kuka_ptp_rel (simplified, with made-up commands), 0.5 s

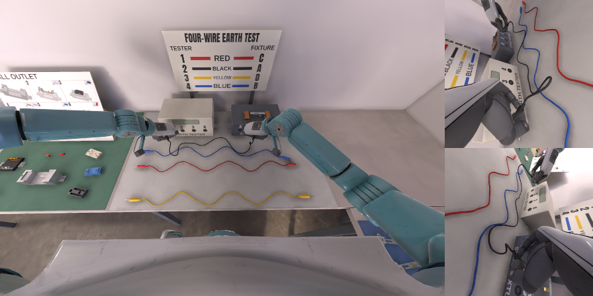R joints 38 29 -43 97 36 -63 -31, 538 -149 68, 34 -26 -90, 44 90 -9, 2, tips 18 34 106, 19 57 108, 7 45 62. L joints 91 48 -120 97 49 -25 7, 537 239 67, 31 27 -91, -48 87 9, 2, tips 17 -34 106, 18 -57 108, 7 -44 63. Torso joints 346. Base. Head -1 56. Camera 126 -1 588, 56 -1 -83, -1 -100 0

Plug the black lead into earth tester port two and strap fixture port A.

R: PTP_REL {A1 6.03, A2 -4.72, A3 -5.20, A4 -10.55, A5 12.92, A6 2.64, A7 -19.37}
R: GRIP(0.0)
L: PTP_REL {A1 3.73, A2 -10.34, A3 -8.58, A4 -9.58, A5 43.64, A6 9.64, A7 -47.92}
L: GRIP(0.0)
